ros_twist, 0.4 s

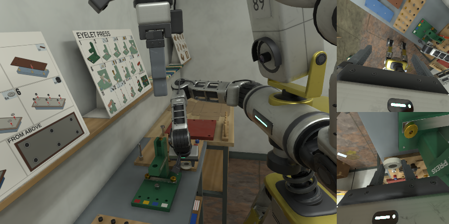R 306 -238 899, -11 -51 -85, 98 -21 0, 46. L 376 147 1347, 0 0 -100, 0 -100 0, 110. Base. Camera 369 530 1429, -1 -94 -35, -100 4 -8

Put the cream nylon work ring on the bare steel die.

right_twist: {linear: {x: 0.123, y: 0.187, z: -0.021}, angular: {x: -0.09, y: 0.04, z: -0.01}}
right_gripper: {position: 0.036}
left_twist: {linear: {x: 0.000, y: 0.000, z: 0.000}, angular: {x: 0.00, y: 0.00, z: 0.00}}
left_gripper: {position: 0.110}
cmd_vel: {linear: {x: 0.000, y: 0.000}, angular: {z: 0.000}}
